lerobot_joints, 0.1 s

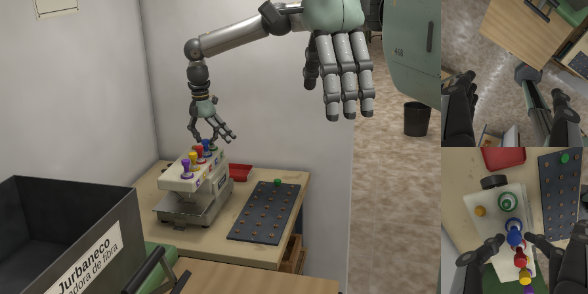R joints 81 58 -101 51 -74 8 -60, 535 -590 236, -2 2 -100, -81 59 3, 33, tips 0 -26 145, 23 100 131, 0 24 146, -23 102 129. L joints -17 140 38 112 -78 47 -128, 443 300 624, 0 0 -100, 0 -100 0, 126, tips 0 76 145, 23 -74 147, 0 -74 147, -23 -74 147. Torso joints 923. Base. Camera 678 895 803, -12 -92 -37, -99 16 -7
{"right_j1.pos": 80.6, "right_j2.pos": 57.9, "right_j3.pos": -100.5, "right_j4.pos": 50.6, "right_j5.pos": -73.7, "right_j6.pos": 8.4, "right_j7.pos": -59.6, "right_grip.pos": 26, "right_thumb_x.pos": 0.0, "right_thumb_y.pos": -26.0, "right_thumb_z.pos": 144.5, "right_index_x.pos": 23.0, "right_index_y.pos": 100.4, "right_index_z.pos": 131.2, "right_middle_x.pos": 0.0, "right_middle_y.pos": 24.4, "right_middle_z.pos": 146.3, "right_ring_x.pos": -23.0, "right_ring_y.pos": 102.4, "right_ring_z.pos": 129.0, "left_j1.pos": -17.1, "left_j2.pos": 139.7, "left_j3.pos": 38.5, "left_j4.pos": 112.5, "left_j5.pos": -78.4, "left_j6.pos": 47.1, "left_j7.pos": -127.7, "left_grip.pos": 100, "left_thumb_x.pos": 0.0, "left_thumb_y.pos": 75.7, "left_thumb_z.pos": 144.9, "left_index_x.pos": 23.0, "left_index_y.pos": -74.1, "left_index_z.pos": 146.5, "left_middle_x.pos": 0.0, "left_middle_y.pos": -74.1, "left_middle_z.pos": 146.5, "left_ring_x.pos": -23.0, "left_ring_y.pos": -74.1, "left_ring_z.pos": 146.5, "t1.pos": 922.7, "forward.pos": 0.0, "left.pos": 0.0, "turn_left.pos": 0.0}

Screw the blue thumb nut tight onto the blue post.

{"right_j1.pos": 83.6, "right_j2.pos": 58.0, "right_j3.pos": -106.5, "right_j4.pos": 52.8, "right_j5.pos": -71.2, "right_j6.pos": 10.4, "right_j7.pos": -83.3, "right_grip.pos": 26, "right_thumb_x.pos": 0.0, "right_thumb_y.pos": -25.8, "right_thumb_z.pos": 144.5, "right_index_x.pos": 23.0, "right_index_y.pos": 103.0, "right_index_z.pos": 128.6, "right_middle_x.pos": 0.0, "right_middle_y.pos": 24.1, "right_middle_z.pos": 146.2, "right_ring_x.pos": -23.0, "right_ring_y.pos": 101.9, "right_ring_z.pos": 129.5, "left_j1.pos": -17.1, "left_j2.pos": 139.6, "left_j3.pos": 38.5, "left_j4.pos": 112.6, "left_j5.pos": -78.4, "left_j6.pos": 47.0, "left_j7.pos": -127.6, "left_grip.pos": 100, "left_thumb_x.pos": 0.0, "left_thumb_y.pos": 75.7, "left_thumb_z.pos": 144.9, "left_index_x.pos": 23.0, "left_index_y.pos": -74.1, "left_index_z.pos": 146.5, "left_middle_x.pos": 0.0, "left_middle_y.pos": -74.1, "left_middle_z.pos": 146.5, "left_ring_x.pos": -23.0, "left_ring_y.pos": -74.1, "left_ring_z.pos": 146.5, "t1.pos": 923.2, "forward.pos": 0.0, "left.pos": 0.1, "turn_left.pos": 0.0}
